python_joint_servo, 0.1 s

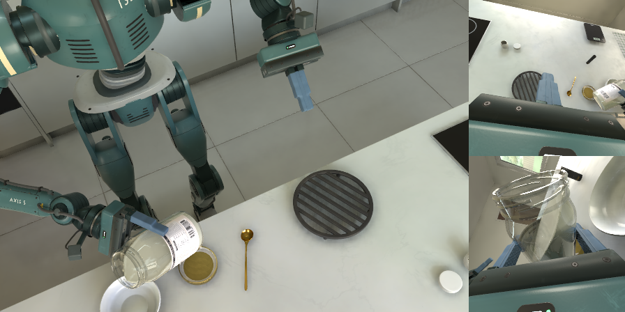R joints 37 44 -57 106 4 -13 111, 563 -80 107, 76 64 -13, 23 -44 -87, 93. L joints 114 73 -97 126 63 -63 54, 511 279 292, 81 -8 -58, -10 -99 -1, 0. Torso joints 453. Camera 991 -32 920, -56 18 -81, 42 90 -8
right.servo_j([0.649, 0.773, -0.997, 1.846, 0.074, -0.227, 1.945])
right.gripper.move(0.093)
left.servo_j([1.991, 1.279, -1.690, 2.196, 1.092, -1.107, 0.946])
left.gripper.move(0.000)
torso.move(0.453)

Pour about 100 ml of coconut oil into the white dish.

right.servo_j([0.628, 0.765, -0.975, 1.840, 0.083, -0.208, 1.963])
right.gripper.move(0.083)
left.servo_j([1.991, 1.281, -1.689, 2.199, 1.091, -1.108, 0.947])
